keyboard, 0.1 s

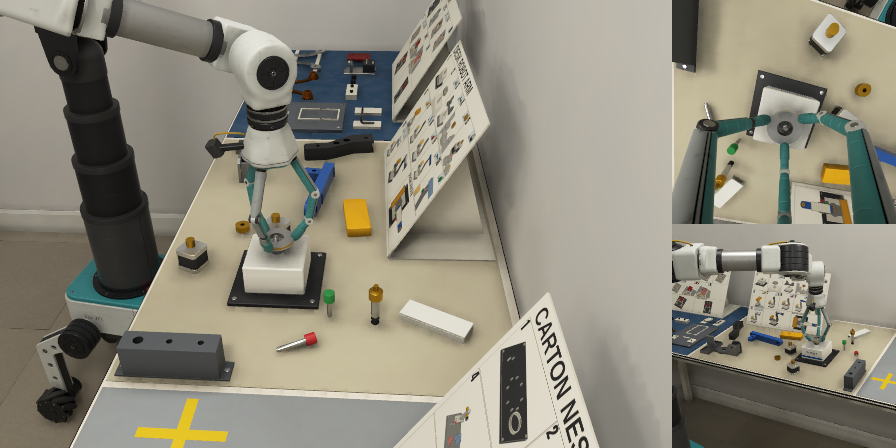R -105 595 876, 0 100 1, 33 -1 94, 47, tips 0 -29 198, 27 15 198, -25 16 198. Base. Camera 686, -1 55 84, 100 1 0

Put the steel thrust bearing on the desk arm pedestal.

> a1 f1 x15
